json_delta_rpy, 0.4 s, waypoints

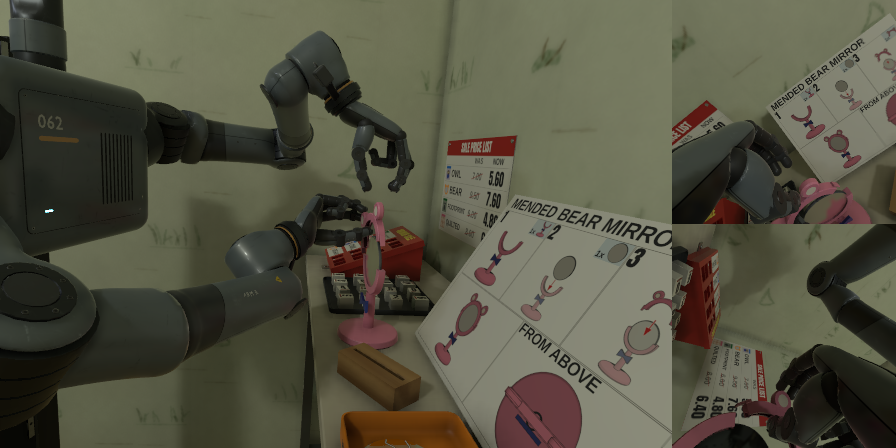R 503 206 193, 92 39 5, -36 78 51, 31, tips 17 23 123, 26 70 125, 6 70 125, -14 43 56. L 537 152 271, 7 -1 -100, -96 -28 -7, 29, tips 17 -24 123, 26 -70 125, 6 -70 124, -13 -40 67. Base. Camera 577 -504 309, -16 97 -17, 98 18 7

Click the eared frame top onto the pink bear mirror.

{"right": {"position": {"x": 7.8, "y": -12.3, "z": 12.2}, "rotation": {"roll": 10.6, "pitch": 6.1, "yaw": -1.6}, "grip": 0.17, "thumb": {"thumb_x": 0.9, "thumb_y": 9.8, "thumb_z": -2.0}, "index": {"index_x": 0.0, "index_y": -5.9, "index_z": -1.1}, "middle": {"middle_x": 0.0, "middle_y": -4.8, "middle_z": -1.3}, "ring": {"ring_x": 0.2, "ring_y": -0.8, "ring_z": 0.7}}, "left": {"position": {"x": 0.0, "y": 0.1, "z": -0.1}, "thumb": {"thumb_x": 0.4, "thumb_y": 0.6, "thumb_z": -0.5}, "index": {"index_x": 0.4, "index_y": 0.1, "index_z": 0.0}, "middle": {"middle_x": 0.0, "middle_y": -0.3, "middle_z": -0.4}, "ring": {"ring_x": 0.1, "ring_y": -0.3, "ring_z": 0.5}}}
